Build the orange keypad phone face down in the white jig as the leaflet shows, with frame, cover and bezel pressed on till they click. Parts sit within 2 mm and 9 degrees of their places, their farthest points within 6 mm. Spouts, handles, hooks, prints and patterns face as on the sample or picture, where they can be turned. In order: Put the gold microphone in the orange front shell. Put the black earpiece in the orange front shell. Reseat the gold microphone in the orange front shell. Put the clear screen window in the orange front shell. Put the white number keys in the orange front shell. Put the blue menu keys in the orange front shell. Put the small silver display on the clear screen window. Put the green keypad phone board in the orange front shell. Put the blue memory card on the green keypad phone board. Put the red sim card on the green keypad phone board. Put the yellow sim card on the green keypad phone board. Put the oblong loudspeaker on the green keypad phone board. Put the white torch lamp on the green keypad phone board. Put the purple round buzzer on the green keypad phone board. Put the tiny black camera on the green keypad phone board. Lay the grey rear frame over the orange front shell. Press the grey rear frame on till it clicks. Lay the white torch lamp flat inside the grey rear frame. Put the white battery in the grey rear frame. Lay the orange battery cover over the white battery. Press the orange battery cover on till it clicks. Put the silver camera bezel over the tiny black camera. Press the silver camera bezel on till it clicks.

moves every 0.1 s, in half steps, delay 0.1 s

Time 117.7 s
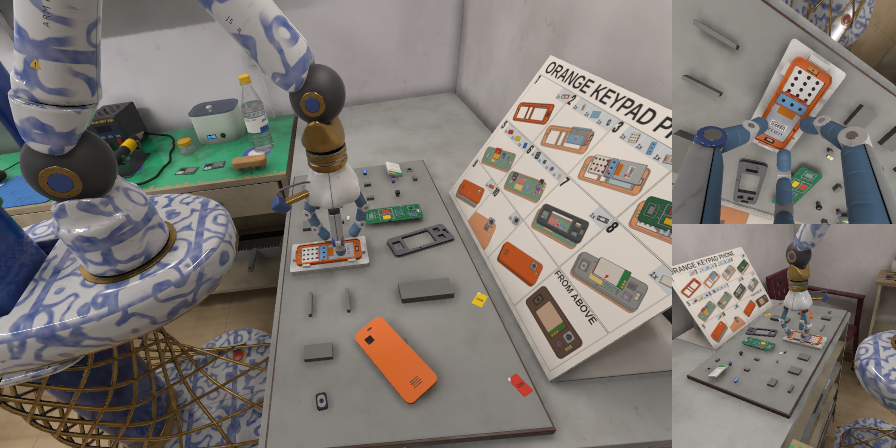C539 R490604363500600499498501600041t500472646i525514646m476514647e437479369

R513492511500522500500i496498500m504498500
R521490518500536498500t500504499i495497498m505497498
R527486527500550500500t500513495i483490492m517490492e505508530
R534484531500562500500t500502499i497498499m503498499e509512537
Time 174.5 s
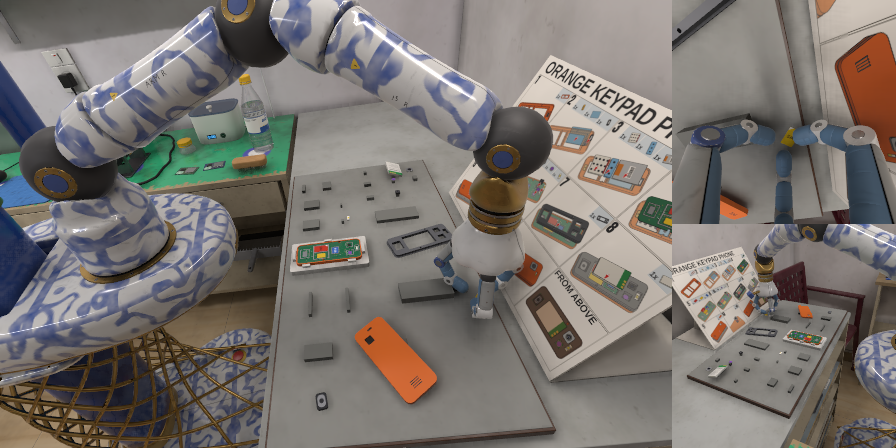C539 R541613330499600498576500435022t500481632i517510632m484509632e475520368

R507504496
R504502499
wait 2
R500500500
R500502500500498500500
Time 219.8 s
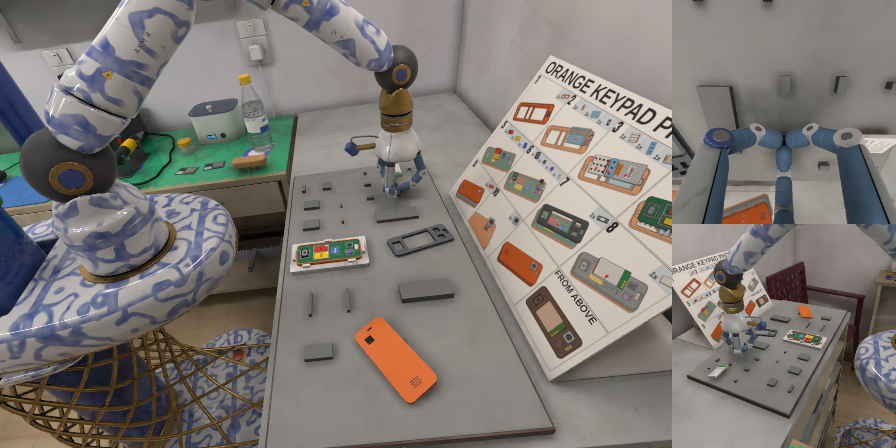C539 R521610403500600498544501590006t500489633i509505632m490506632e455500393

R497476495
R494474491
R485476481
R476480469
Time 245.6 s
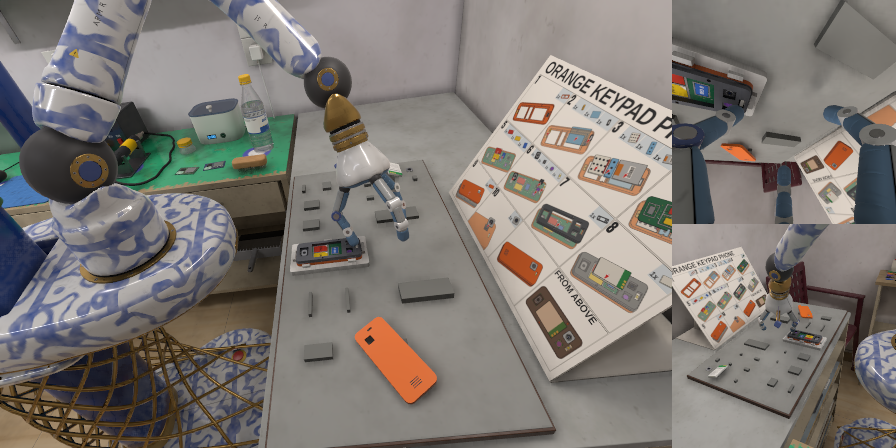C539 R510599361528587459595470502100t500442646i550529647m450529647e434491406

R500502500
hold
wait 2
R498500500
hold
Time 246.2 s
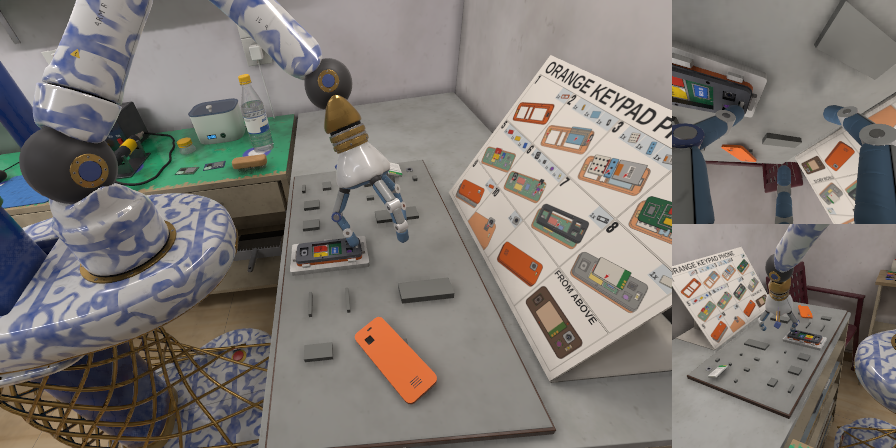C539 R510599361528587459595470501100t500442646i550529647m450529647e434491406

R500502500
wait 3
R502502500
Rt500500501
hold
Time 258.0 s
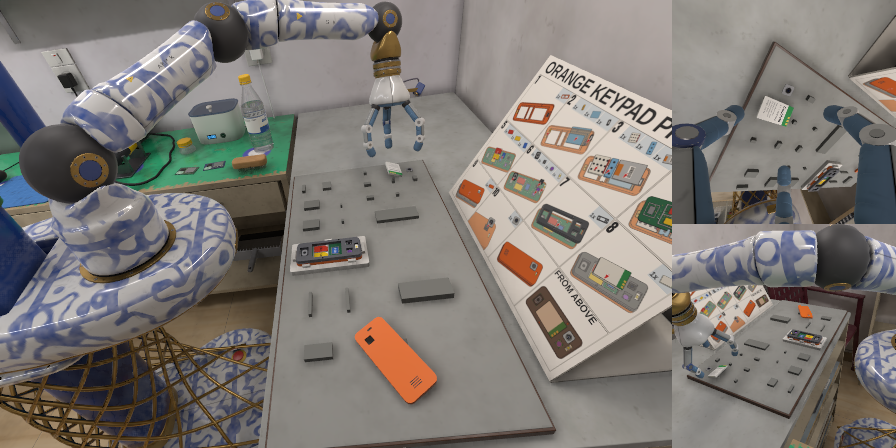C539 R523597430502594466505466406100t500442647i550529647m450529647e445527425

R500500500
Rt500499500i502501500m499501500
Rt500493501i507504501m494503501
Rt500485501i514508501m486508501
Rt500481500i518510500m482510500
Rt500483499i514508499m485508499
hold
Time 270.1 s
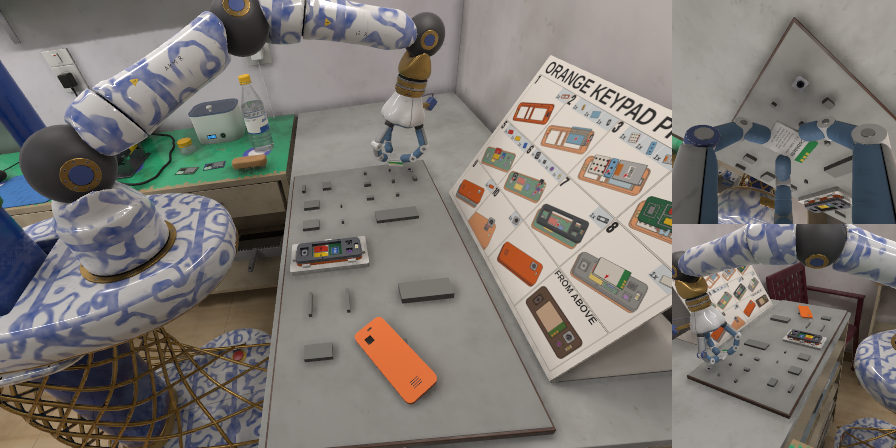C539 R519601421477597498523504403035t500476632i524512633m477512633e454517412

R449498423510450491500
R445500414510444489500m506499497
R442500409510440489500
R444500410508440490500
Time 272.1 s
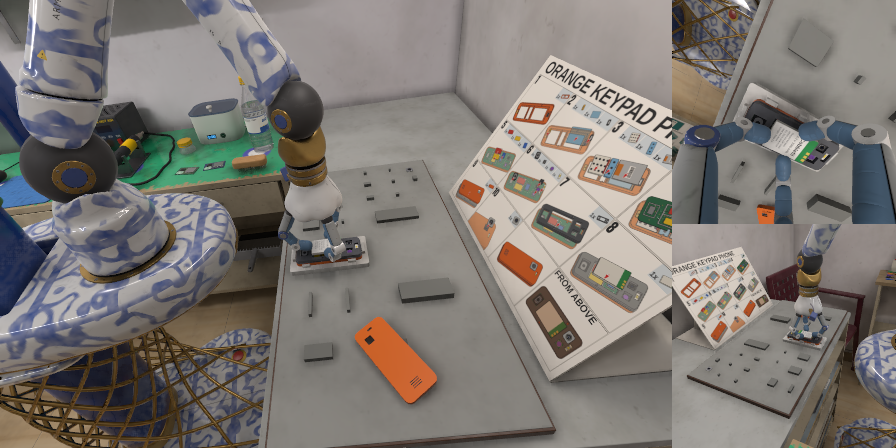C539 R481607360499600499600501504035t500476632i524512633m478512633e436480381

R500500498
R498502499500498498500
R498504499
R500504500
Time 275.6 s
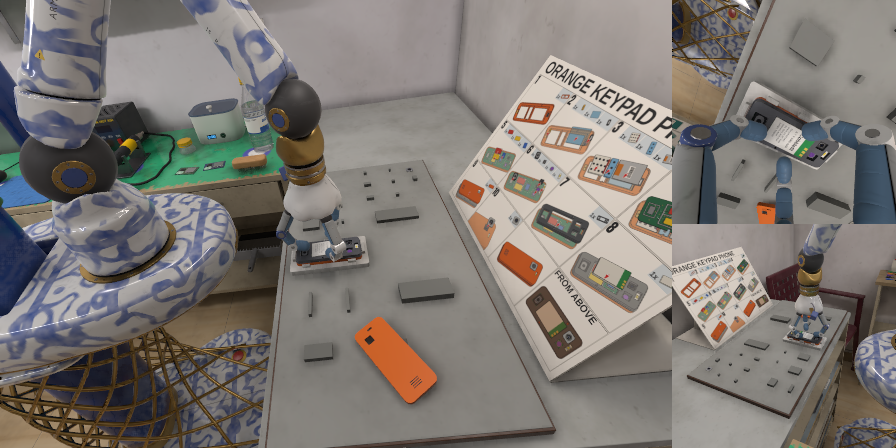C539 R481607360500600498600500505034t500476633i522513633m478513633e435479380

R509500502t500504500i495497500m505497500
R508502500t500504497i492495495m508495495e505506511
Rt500498500i498499500m502499500e505506511
R502502501t500502501i497498501m503498501
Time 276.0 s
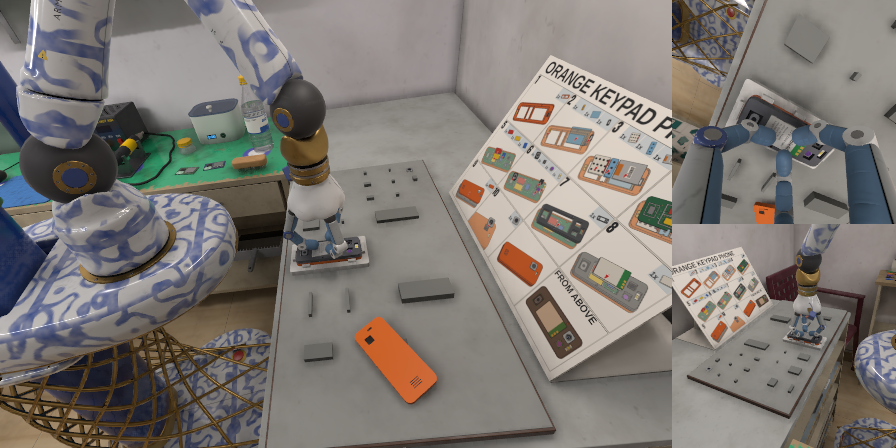C539 R483607360500600498600500505017t500483631i514508630m487508631e436480382

R500504500t500502501i499500502
R500506500t500507496i491495494m509495494
R500506500t500515489i480489483m520489483
R500504500t500500501i501501501m498501501
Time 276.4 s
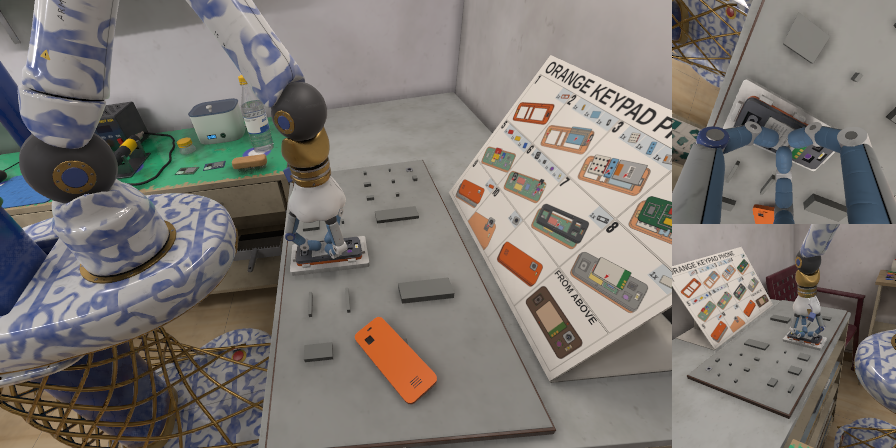C539 R483608360500600498600500505002t500489628i508504628m493503628e437481382

R500506500m494505505
R500506500
R500506500
R500506500i503502503m496502503
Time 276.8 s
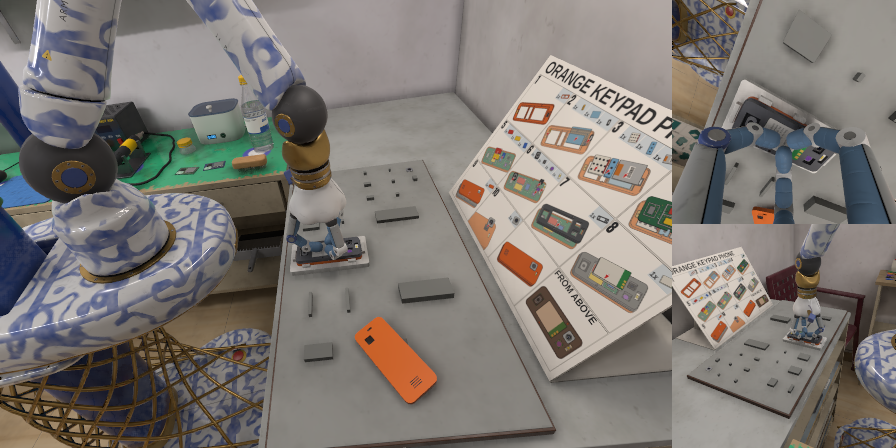C539 R483609360500600498600500505010t500487631i511506631m489506631e438481382

R500506500t500497502i503502503m497502503
Ri504502503m496502503
Rt500497503
R500502500m496503503
R500500500t500496504i504503504m495503504
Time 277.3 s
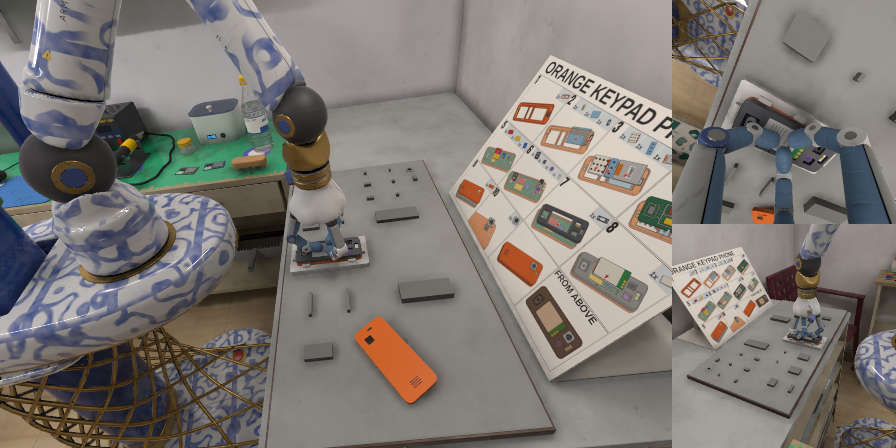C539 R483609360500600498600500505011t500486631i512507631m488507631e438481382

R498496500i504502503
R498492500
R500490500t500498501i502501501
R500488500t500501499i498499499m501499499
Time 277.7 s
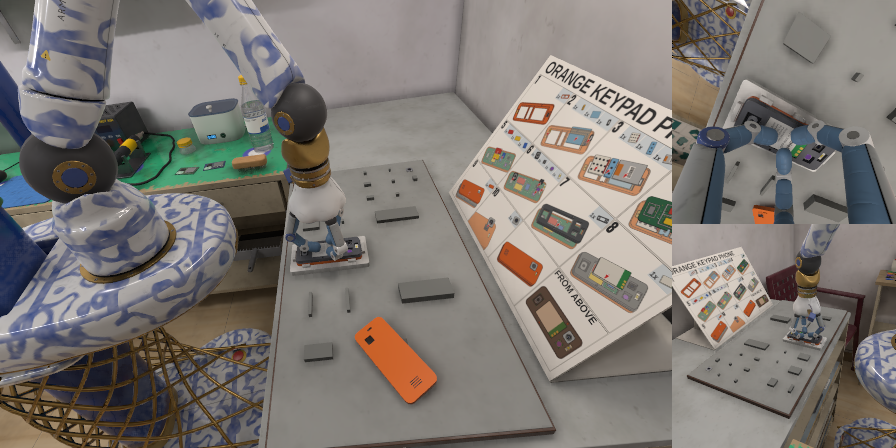C539 R483608360500600498600500505020t500483635i515509635m484509635e436481382

R500490498t500502498i498499498m503499498
R500494498i498499498m503498498
hold
hold
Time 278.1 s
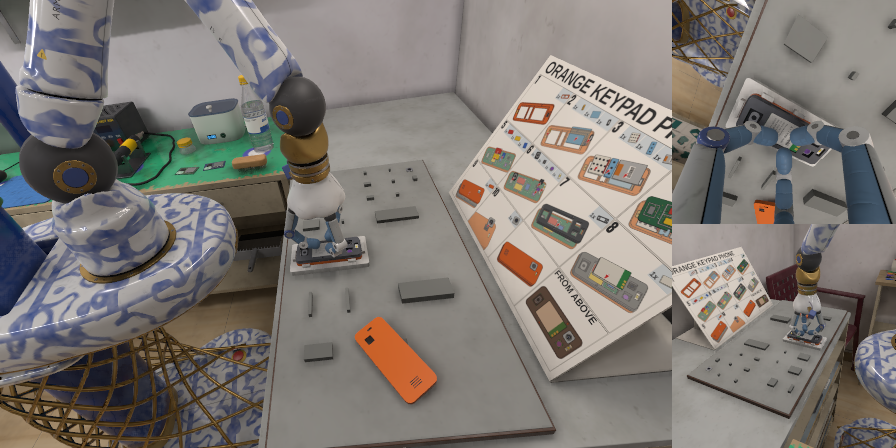C539 R483606360500600498600500505015t500484633i514508633m487508633e435480382

R500496500i499500500
R500490500
R500480500
R500474500
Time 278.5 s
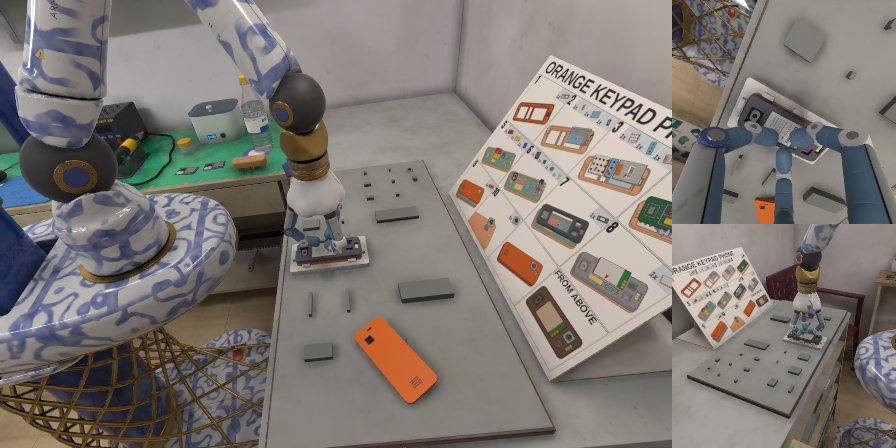C539 R483604360500600499600500505014t500485633i513508633m487507633e433479381

R500478500
R500488500
R500494500498500500500
hold
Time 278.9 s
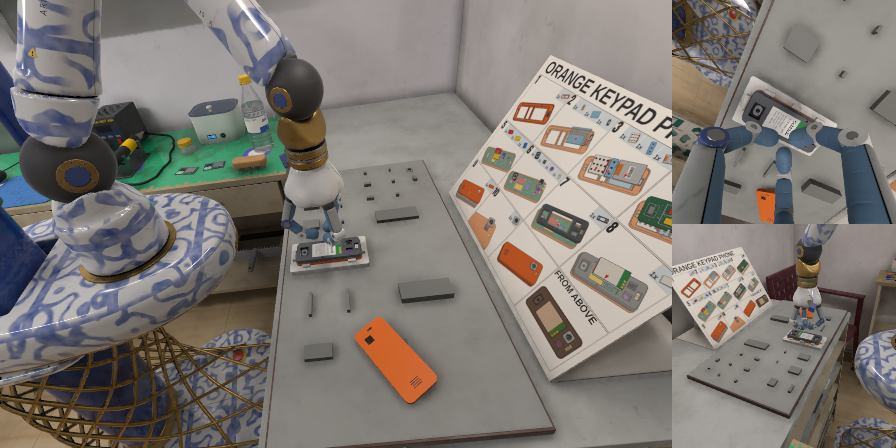C539 R483600360500600498600500505014t500485633i513508633m487507633e431477381

R500500500
hold
hold
Rt500492506i507504506m493504506
Rt500473514i525514515m475514515
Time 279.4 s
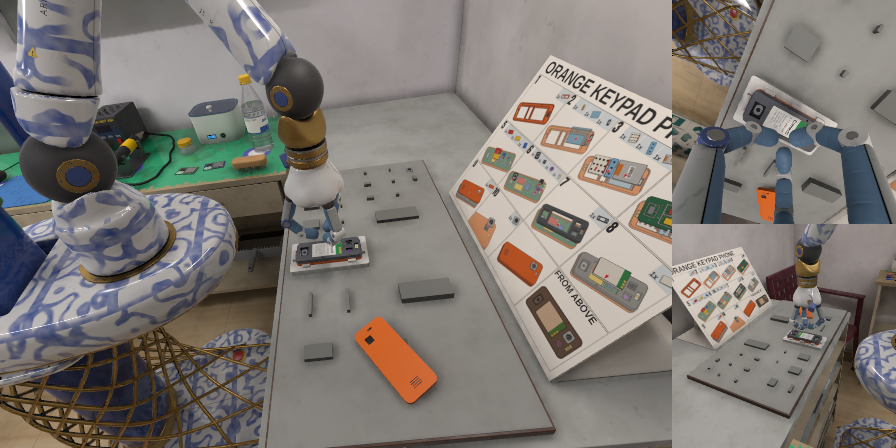C539 R483600360500600498600500505015t500485633i513508633m487507633e431478381

Rt500451516i544525516m456525516
Rt500445507i545526508m455526508
Rt500460500i536521499m464521499
Rt500480496
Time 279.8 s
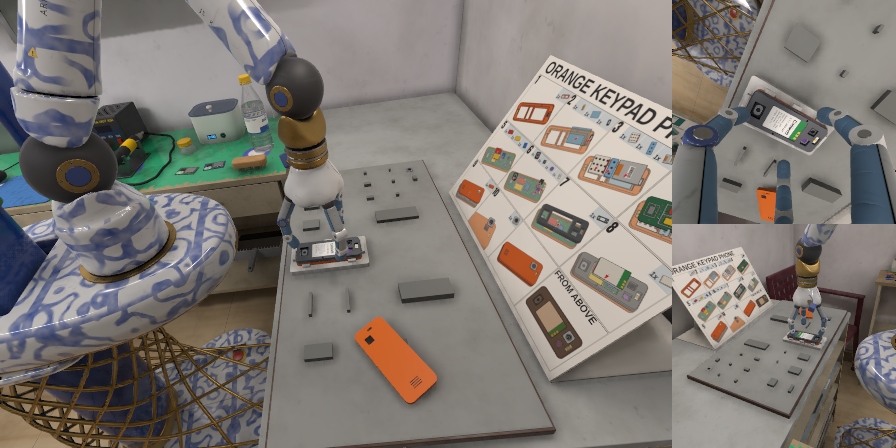C539 R483600360500600498600500505104t500438650i551530650m448529651e431478381

Rt500493498
hold
hold
Rt500506500i496498499m503499499
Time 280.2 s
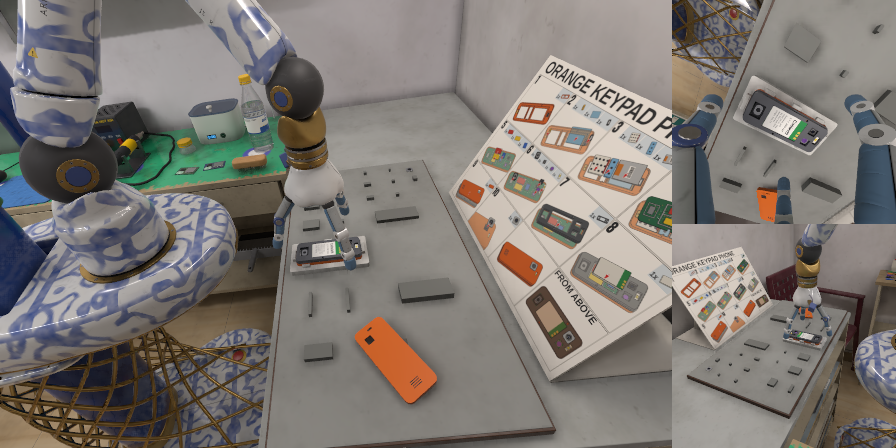C539 R483600360500600498600500505142t500418647i571541647m429541647e431478381

Rt500516504i488493503m511494503
Rt500517504i483490504m517491504
Rt500517503i481489503m518490503
Rt500511501i485491501m514492501
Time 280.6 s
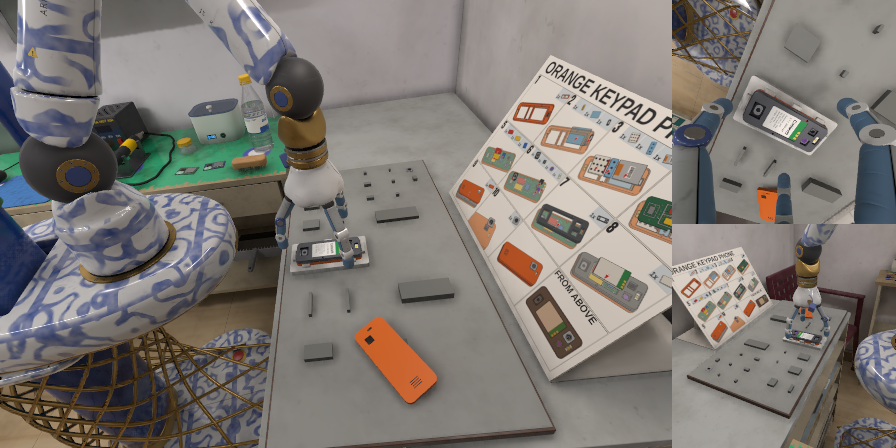C539 R483600360500600498600500505118t500434650i558534650m442534650e431478381

Rt500509499i489493499m511494499
Rt500509498i491495498m509494498
Rt500510497i492495497m509495497
Rt500511497i493496498m508495498
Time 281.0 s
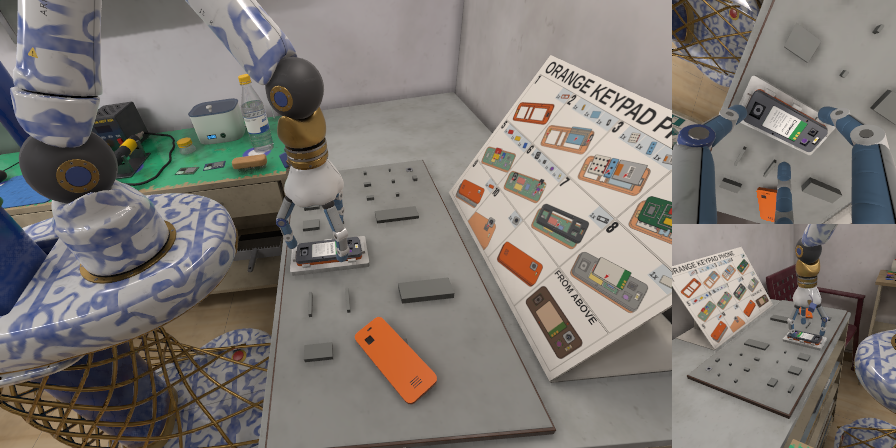C539 R483600360500600498600500505089t500445650i544525649m455526649e431478381

Rm505497498
Ri498499499
hold
hold
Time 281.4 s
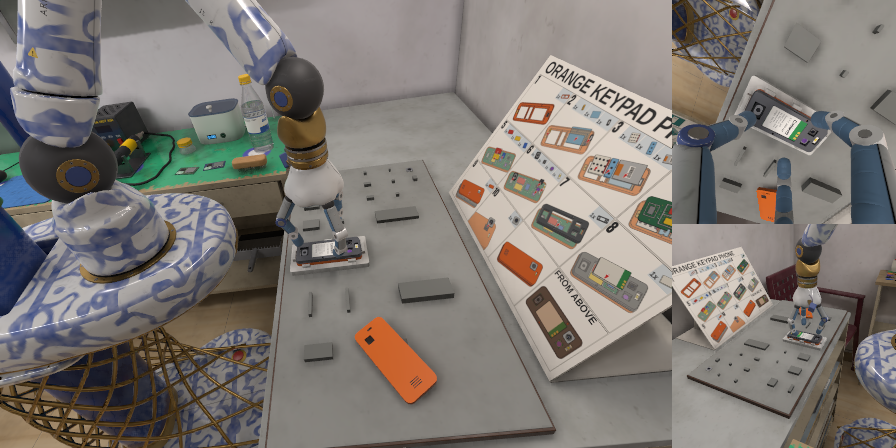C539 R483600360500600498600500505070t500456647i537521647m463522647e431478381

R503498493500498500500t500502500m501500500
R507494486502496500500
R514492472501492498500t500501500
R520490461501488498500
R526494445503484495500
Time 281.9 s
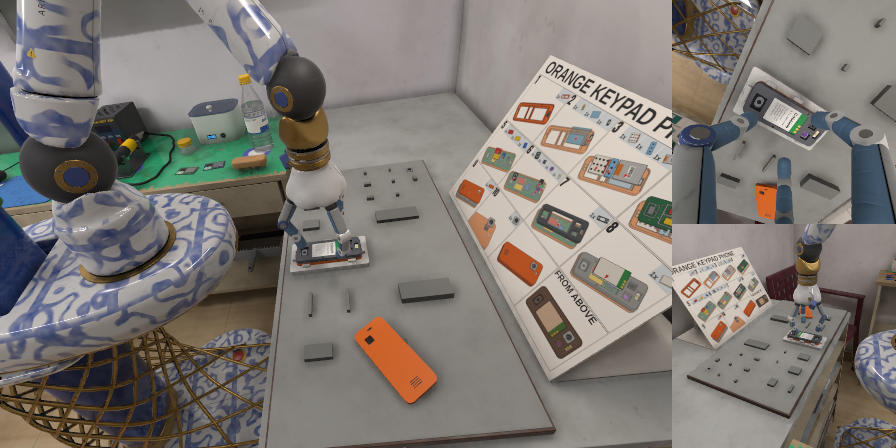C539 R485599356501600499599499510069t500458647i537521646m463522647e433477377

R535500428503480493500
R542504414502474491500
R545508410504472491500
R546514405504472491500
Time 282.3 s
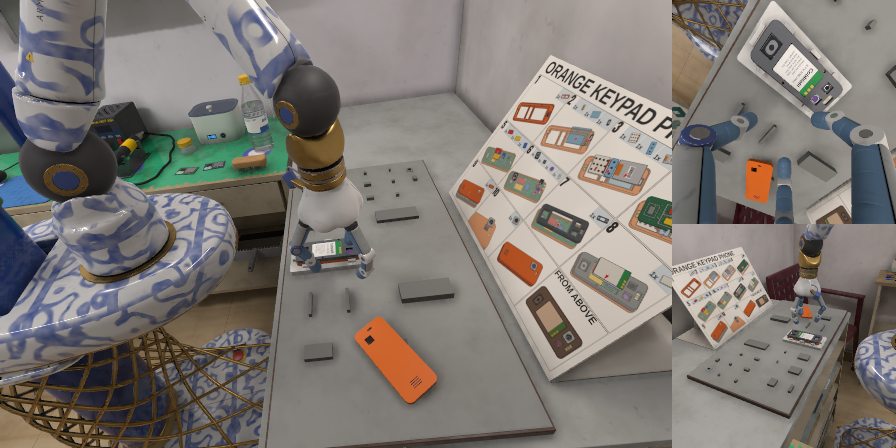C539 R493599340505600502596495527069t500458647i537521646m464522647e441480368

R545518403502472489500
R543520412502474489500
R538518423500476492500
R529516440500480492500
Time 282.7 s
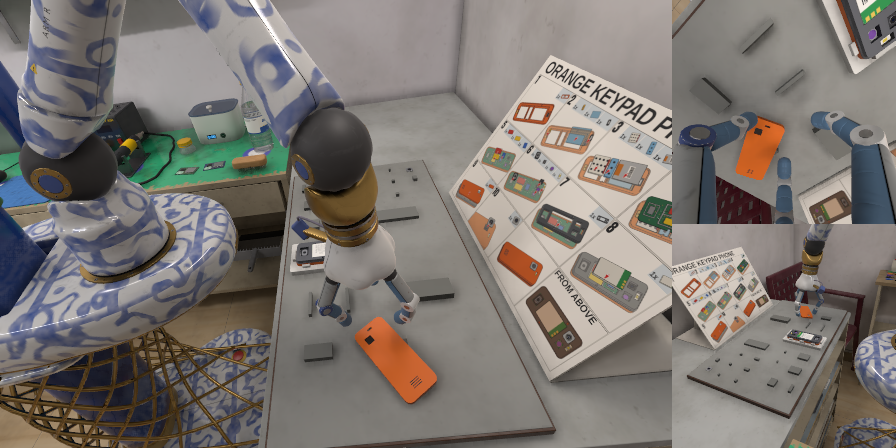C539 R502604320510599506588489545069t500458647i537521646m464522647e451487354

R522514454501486494500
R516510470499492496500
R508508482499496496500
R503504493
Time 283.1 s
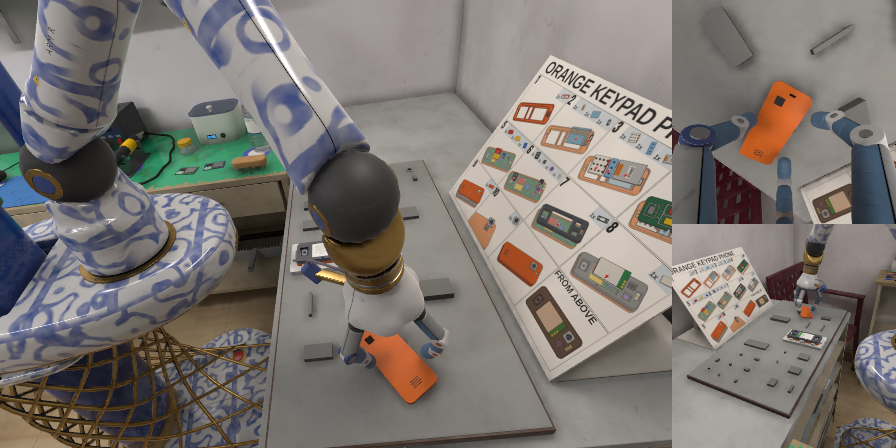C539 R507607311512599507583486554069t500458647i537521646m464522647e454491348

hold
hold
hold
R500502500
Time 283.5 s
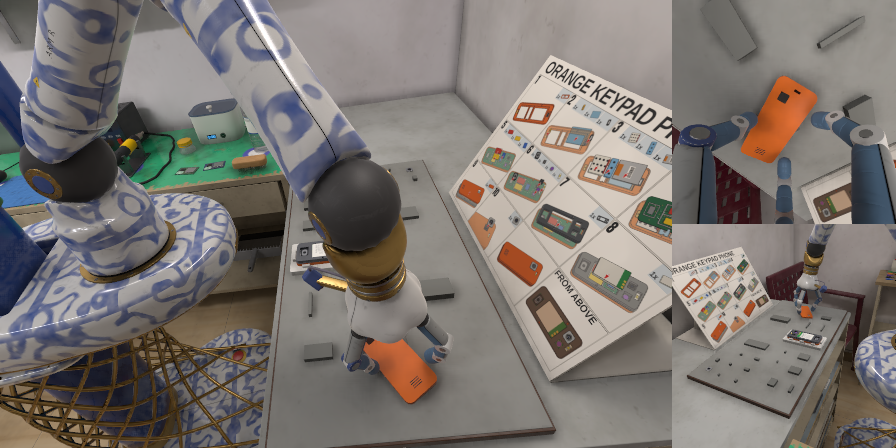C539 R507607310513599507583485554069t500458647i537521646m464522647e454491348

R502504500e505506503
R502504500500498500500e507506503
R500504500e504504501
hold
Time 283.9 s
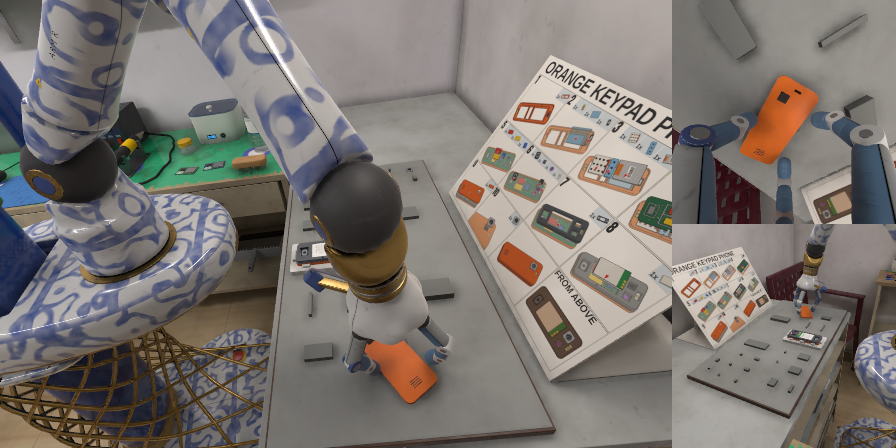C539 R507608310513599507582485555069t500458647i537521646m464522647e455491348

hold
hold
Rt500506500i495497500m504497500
Ri491495500
Rt500506500i496498500m504497500
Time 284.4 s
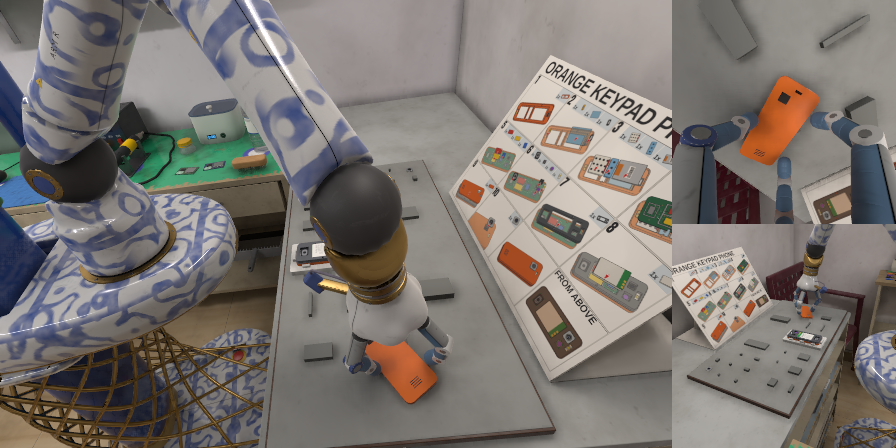C539 R507608310513599507582485555062t500462647i533519647m466520647e455492348

Rt500505500i496498500m504497500
Ri501500500m504497500
Rt500503499i496497499m504498499
Rt500504499i494496499m505497499
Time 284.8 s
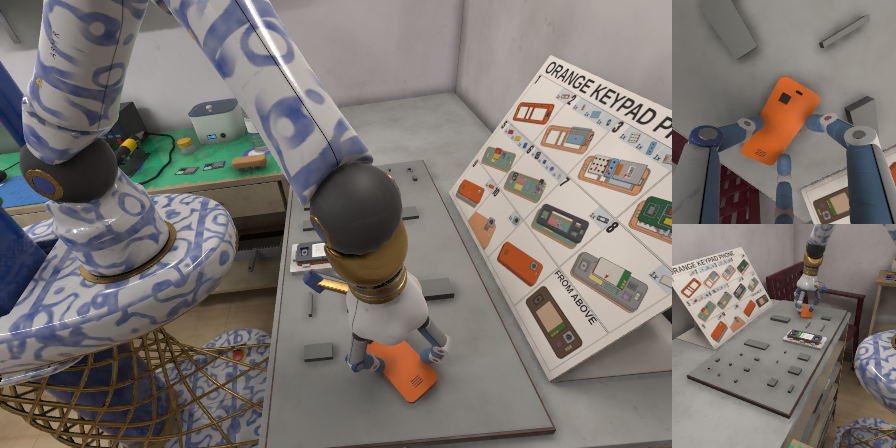C539 R507608310513599507582485555054t500466647i531518646m469518647e455492348

R500500500
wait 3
R500498500
hold
R500496500
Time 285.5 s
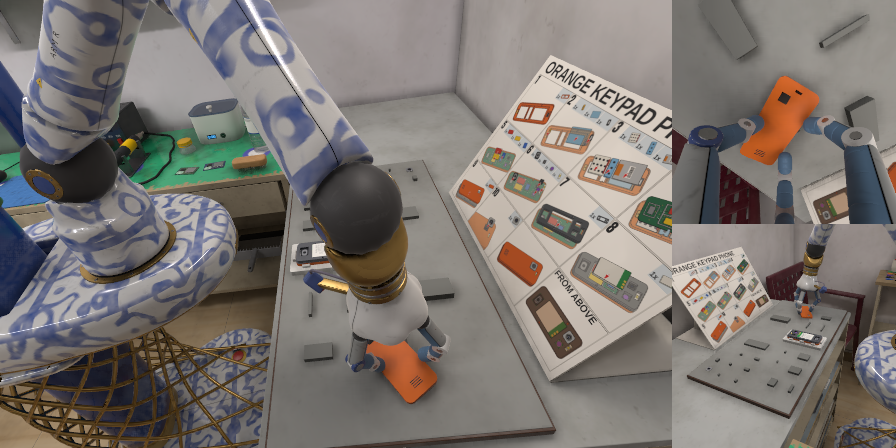C539 R507608310513599507582485555050t500466647i527517646m472518646e455491348

R500494500
R500490500
R500486500
R500484500
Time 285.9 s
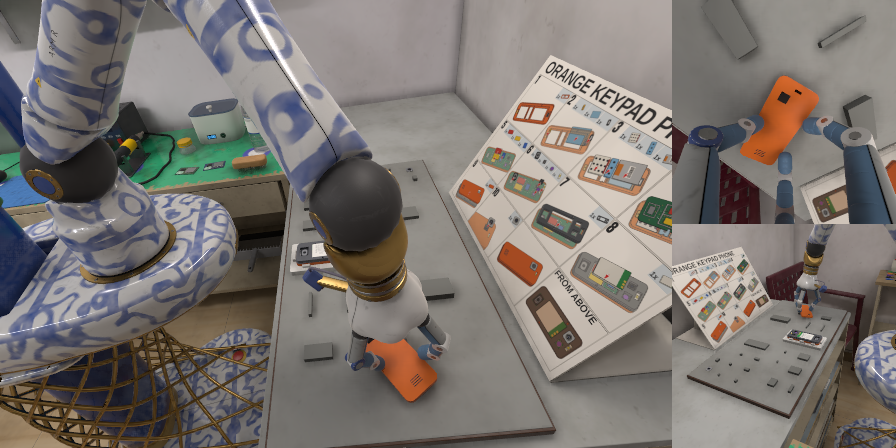C539 R507606310513599507582485555050t500466647i526517646m472518646e454491349

R498482500
R499478502500502500500
R499472504500504502500
R497470507502508501500
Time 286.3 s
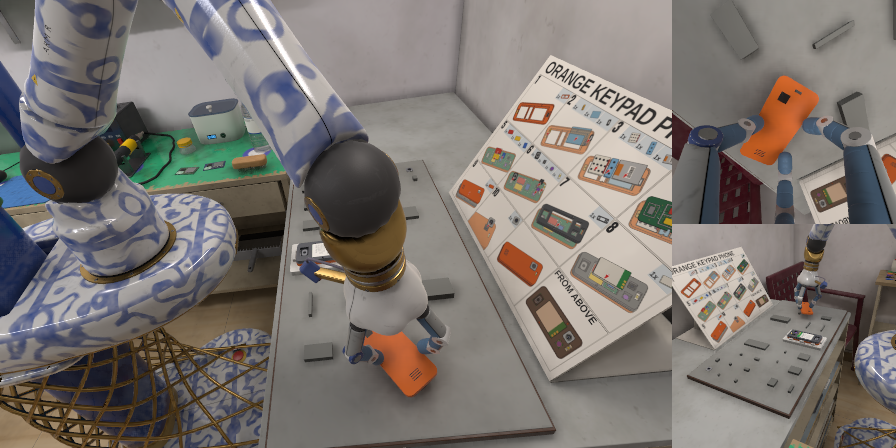C539 R507602310513599507583485554050t500466647i526517646m472518646e452488350

R494474510502516501500
R488478519503526503500
R483486533504538507500
R479492544504552509500
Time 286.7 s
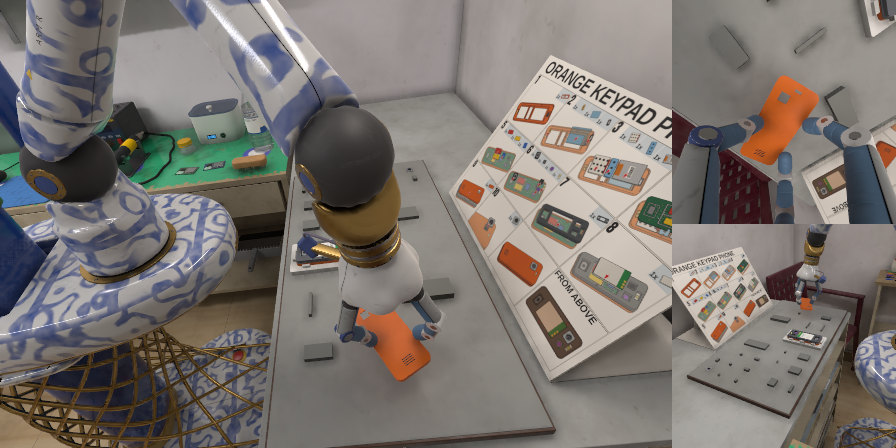C539 R505596314513599507591486540050t500466647i526517646m472518646e448485355

R475496553504566509500e488488552
R472500558505574511500e485490559
R469502563505580511500e483492557
R469502563505582511500e478492556
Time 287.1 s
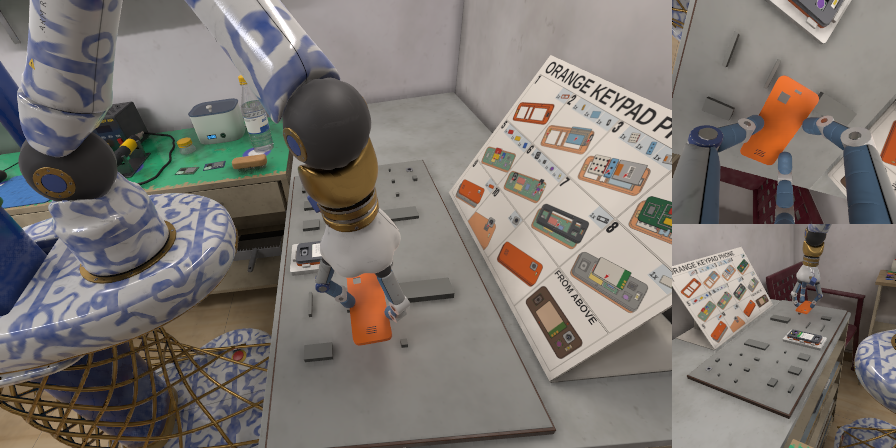C539 R500596325509599504599491489050t500466647i526517646m472518646e445482367

R468502565505582511500e478494556
R468504565502582510500e479498558
R467508563500582510500e479500560
R467512563500582510500e482506562
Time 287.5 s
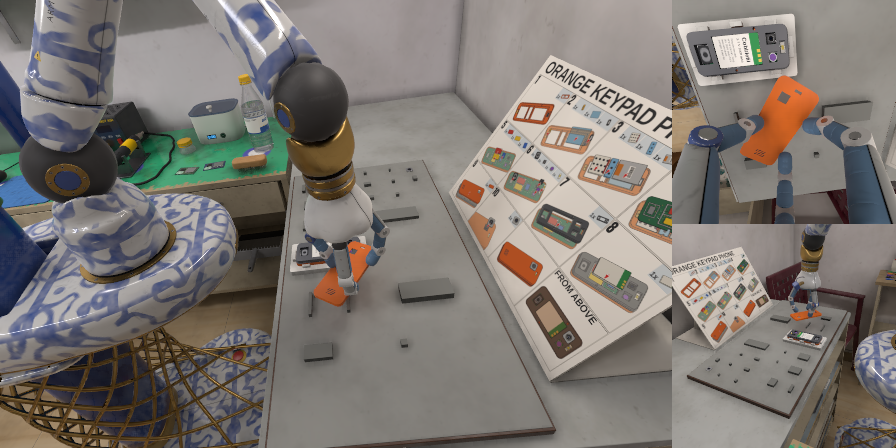C539 R493596339505600501574497433050t500466647i526517646m472518646e439482379

R471516560500578508500e483512561
R474520555499570506500e487516558
R478518546499560504500e489516550
R481516535499546504500e493514539
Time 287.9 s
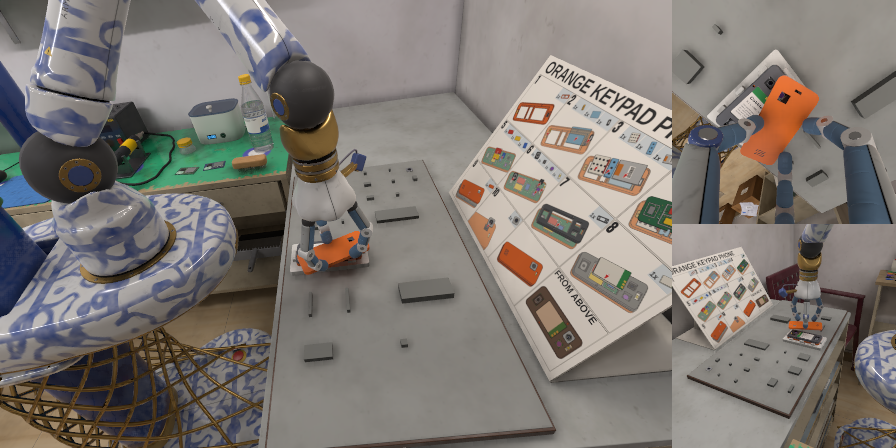C539 R487599351502600499532498405050t500466647i526517646m472518646e437484389

R486514526500532502500e496512528
R491510516500522502500e498508519
R496506507500512502500
hold
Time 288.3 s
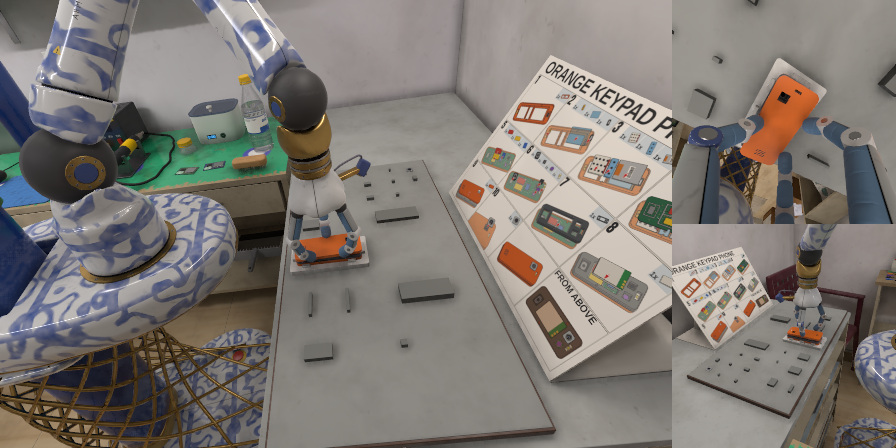C539 R484602357500600498504498400050t500466647i526517646m472518646e436486397

R500500500
hold
hold
R500500500500500498500
R500502500
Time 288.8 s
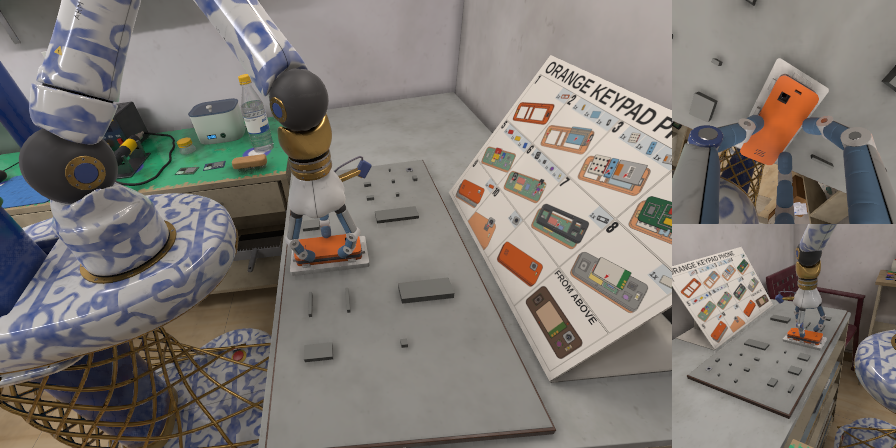C539 R484603357500600498504498400050t500466647i526517646m472518646e435486396

R500504500
R500506500
R500504500
R500502500
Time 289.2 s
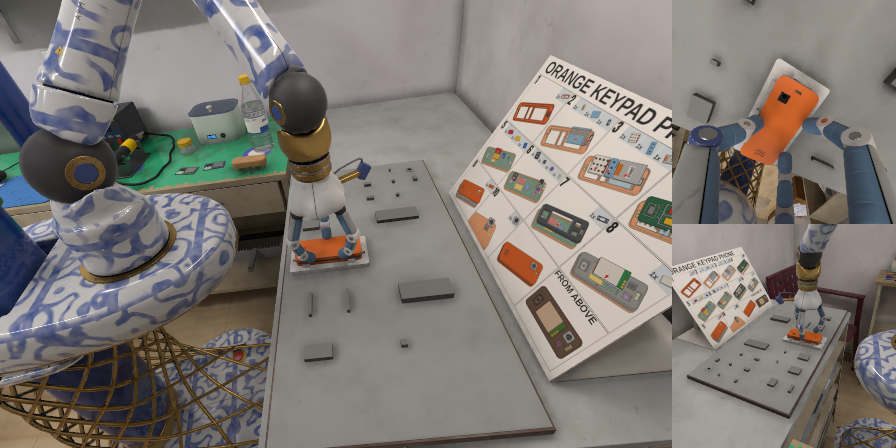C539 R484604357501600498504498400050t500466647i526517646m472518646e436487396

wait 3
Rt500502499i501499500m499499500
Rt500498499i505501500m496501500
Rt500495500i508502501m493502501
Rt500494500i508503500m494502500
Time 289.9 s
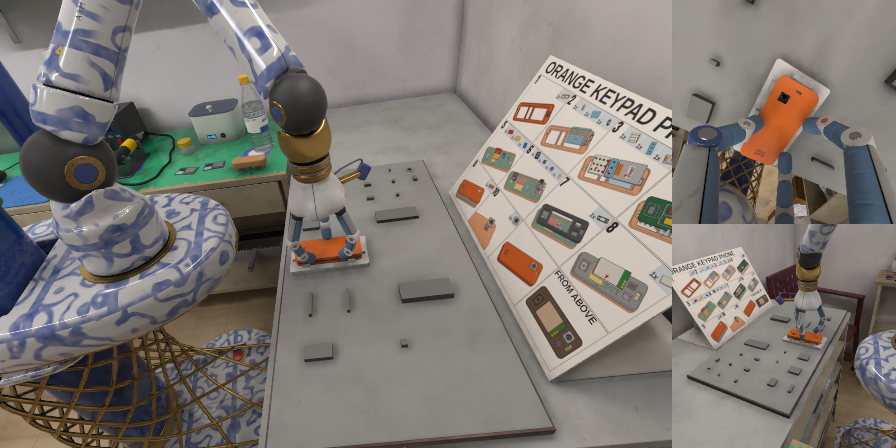C539 R484604357501600498504498400053t500465646i529518646m471518646e436487397

Rt500496500i505502500
Ri502501500
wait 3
R500498500
R500496500
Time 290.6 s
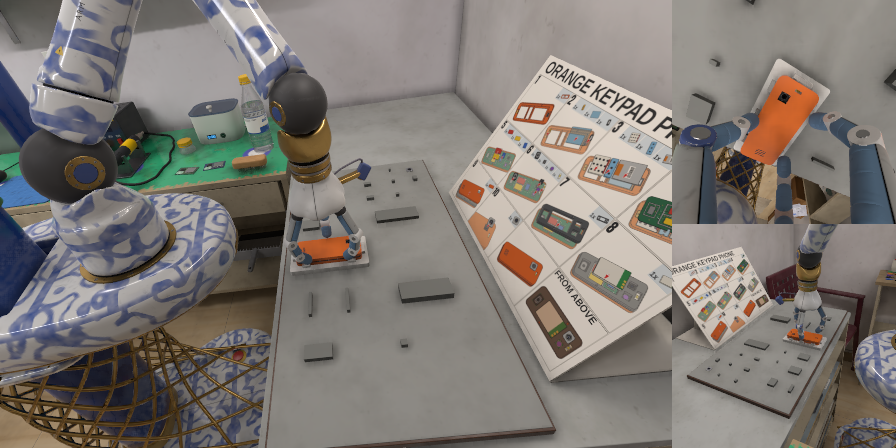C539 R484604357501600498504498400064t500460646i535520647m466520646e436487396

R500494500
R500494500
R500492500
R500494500
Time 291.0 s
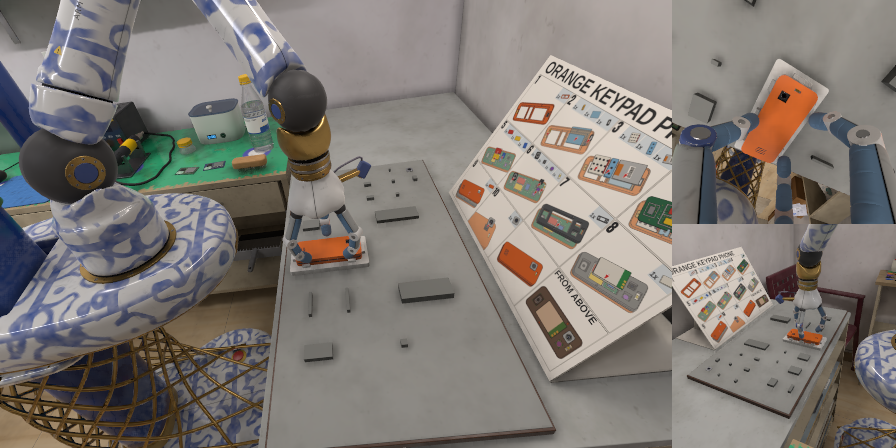C539 R484602357501600498504498400064t500460646i535520647m466520646e435486396

R500496500
hold
hold
hold
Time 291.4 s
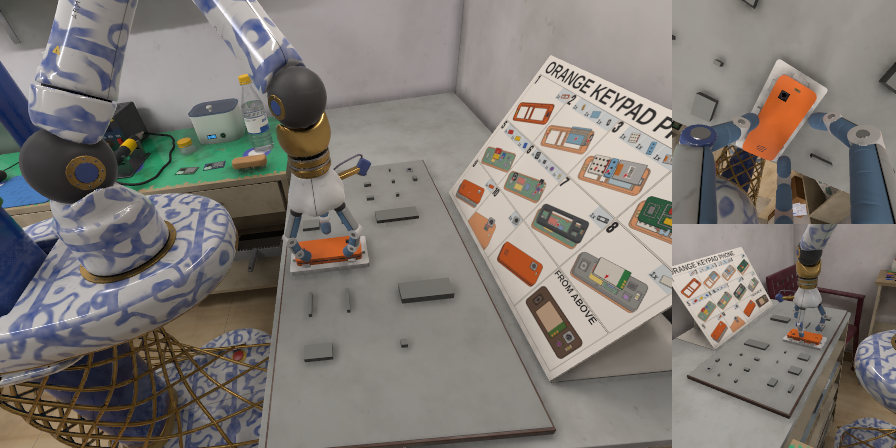C539 R484602357501600498504498400064t500460646i535520647m466520646e435486396

Rt500504500i496498500m504498500
hold
Rt500504500i496498500m504498500
Rt500504500i496497500m504498500
Rt500504500i496497500m504498500
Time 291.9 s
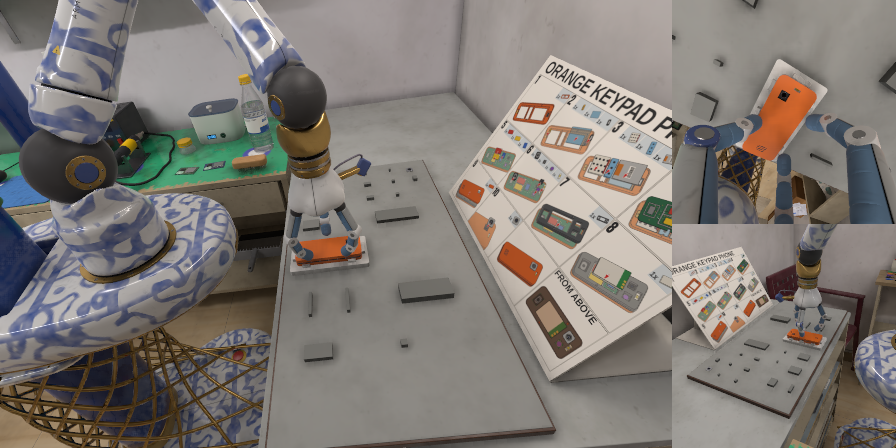C539 R484602357501600498504498400054t500465646i530518647m470517646e435486396

Rt500504500i496497500m504498500
Rt500504500i495498500m504498500
Rt500504500i495498500m504498500
Rt500504500i495498500m504498500
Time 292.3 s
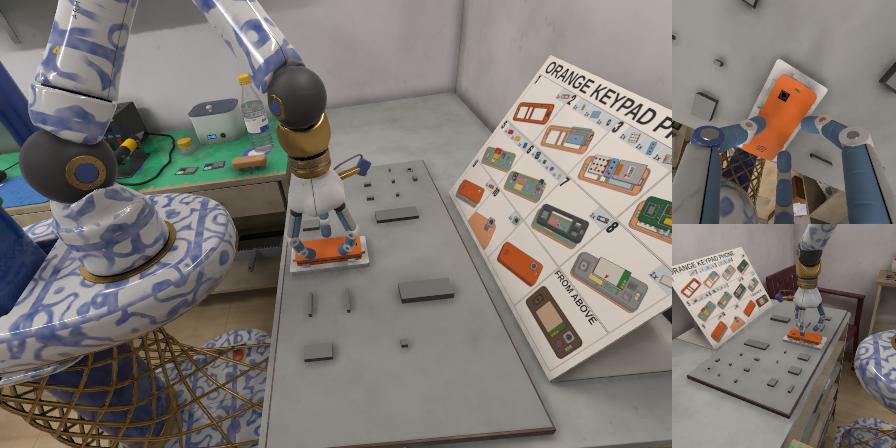C539 R484602357501600498504498400043t500470646i525515647m475515646e435486396

Rt500504500i496497500m504498500
Rt500504500i496497500m503498500
Rt500504500i496497500m503497500
Rt500504500i495498500m503497500
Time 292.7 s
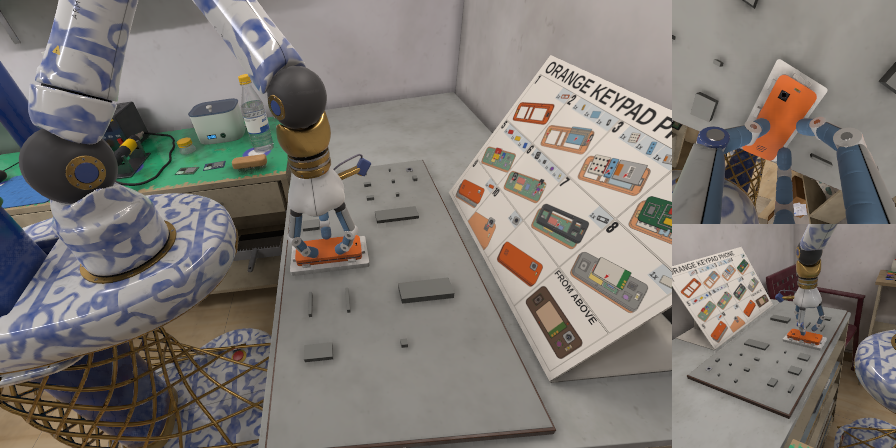C539 R484602357501600498504498400033t500475646i520511647m479513646e435486396

Rt500504500i495498500m504498500
Rt500504500i495497500m504498500
Rt500504500i495497500m504498500
Rt500504500i495497500m504498500
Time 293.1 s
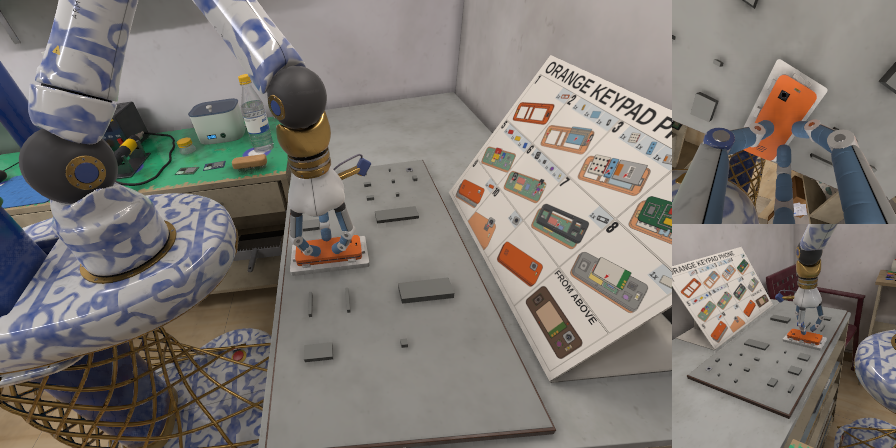C539 R484602357501600498504498400024t500479646i515509647m482510646e435486396

Rt500504500i495497500m504498500
Rt500504500i495497499m504498500
Rt500504500m504498500
Rt500504500i498499500m504498500
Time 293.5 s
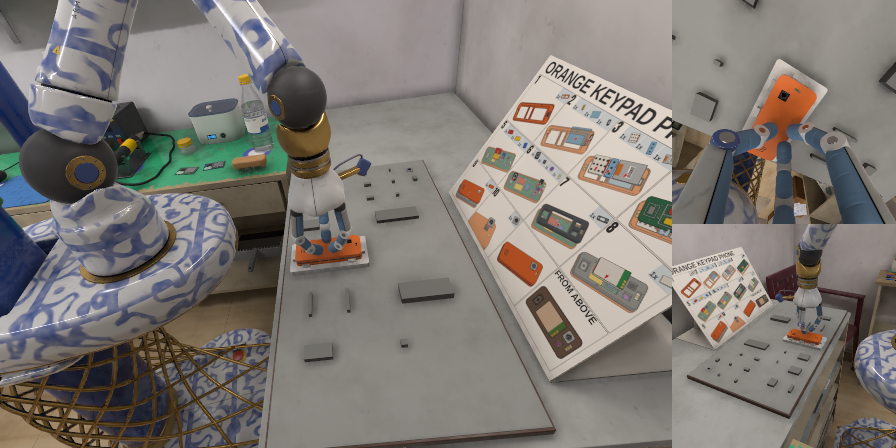C539 R484602357501600498504498400012t500484646i509505646m487508646e435486396

Rt500504500i499499500m504497500
Rt500504500
Rt500503499i495497498m504497498
Rt500512494i484491490m515491490
